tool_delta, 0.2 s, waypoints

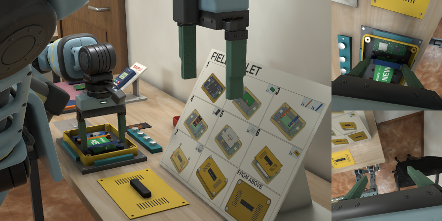R 52 182 696, 0 100 -1, 42 -1 -91, 110. L -172 481 1268, 0 100 1, -91 0 -42, 87. Base. Camera 1283, -1 31 95, 100 3 0

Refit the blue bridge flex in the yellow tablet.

R500500500 L500500506500500500491
